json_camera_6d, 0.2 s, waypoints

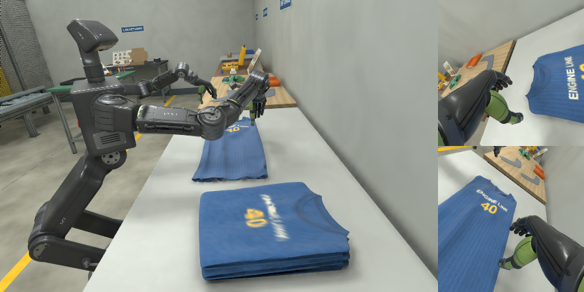R 153 -122 1147, 1 90 43, 13 -43 90, 75, tips 15 2 125, 21 91 125, 4 91 125, -12 92 122, -27 90 109. L -61 -269 1456, 19 87 46, -83 40 -40, 75, tips 15 -2 124, 21 -91 125, 4 -92 125, -13 -93 122, -27 -92 108. Base. Camera 503, -8 -91 -41
{"right": {"position": [0.153, -0.122, 1.147], "rotation": [-0.991, -0.047, 0.121, 0.130, -0.426, 0.896], "gripper": 0.075, "thumb": [0.015, 0.002, 0.125], "index": [0.021, 0.091, 0.125], "middle": [0.004, 0.091, 0.125], "ring": [-0.012, 0.092, 0.122], "little": [-0.027, 0.090, 0.109]}, "left": {"position": [-0.061, -0.269, 1.456], "rotation": [0.526, 0.303, -0.794, -0.828, 0.396, -0.397], "gripper": 0.075, "thumb": [0.015, -0.002, 0.124], "index": [0.021, -0.091, 0.125], "middle": [0.004, -0.092, 0.125], "ring": [-0.013, -0.093, 0.122], "little": [-0.027, -0.092, 0.108]}, "base": [0.000, 0.000, 0.000]}

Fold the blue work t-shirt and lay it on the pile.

{"right": {"position": [0.155, -0.121, 1.149], "rotation": [-0.992, -0.046, 0.119, 0.127, -0.425, 0.896], "gripper": 0.075, "thumb": [0.015, 0.001, 0.125], "index": [0.021, 0.092, 0.125], "middle": [0.004, 0.092, 0.125], "ring": [-0.012, 0.092, 0.122], "little": [-0.028, 0.094, 0.107]}, "left": {"position": [-0.062, -0.259, 1.435], "rotation": [0.584, 0.282, -0.761, -0.791, 0.409, -0.456], "gripper": 0.075, "thumb": [0.015, -0.002, 0.124], "index": [0.021, -0.092, 0.125], "middle": [0.004, -0.093, 0.125], "ring": [-0.013, -0.093, 0.122], "little": [-0.027, -0.093, 0.108]}, "base": [0.000, 0.000, 0.000]}
